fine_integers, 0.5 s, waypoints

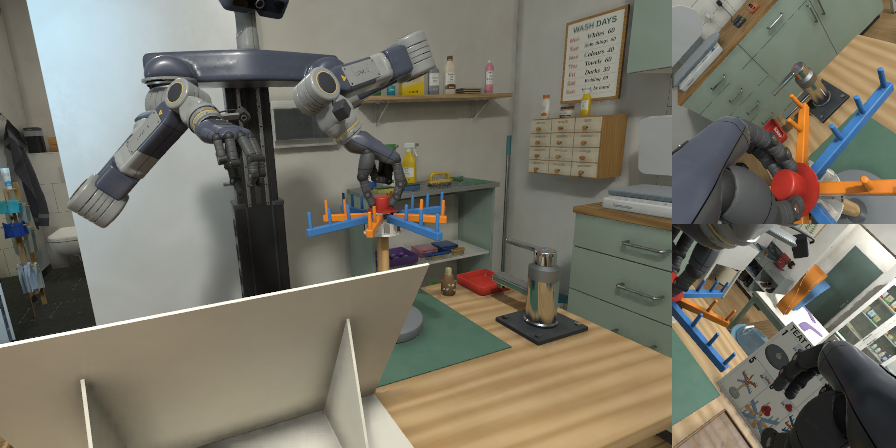R 465 -94 321, 31 9 -95, 85 41 32, 37, tips 15 21 124, 24 72 125, 7 72 125, -10 40 66, -21 39 59. L 506 155 269, -1 0 -100, -19 -98 0, 22, tips 16 -28 124, 24 -65 125, 6 -66 125, -9 -40 63, -21 -40 56. Base. Camera 1178 -178 402, -92 32 -23, 34 94 -5
46480,-9430,32099,15545,24537,3637,3683,1508,2053,12435,2421,7239,12527,655,7233,12525,-957,3996,6622,-2147,3940,5941,50607,15516,26943,-31262,3032,97,2227,1558,-2836,12433,2412,-6492,12547,587,-6634,12494,-939,-4001,6279,-2078,-3965,5632,0,0,0

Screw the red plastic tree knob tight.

46459,-9387,32114,15585,24521,3572,3668,1527,2111,12438,2418,7133,12528,658,7240,12522,-961,3996,6627,-2128,3939,5912,50465,15666,26869,-27517,15177,77,727,1650,-4447,11966,2282,-5601,12346,558,-5832,12231,-950,-4090,5728,-2111,-4077,5239,3,22,3
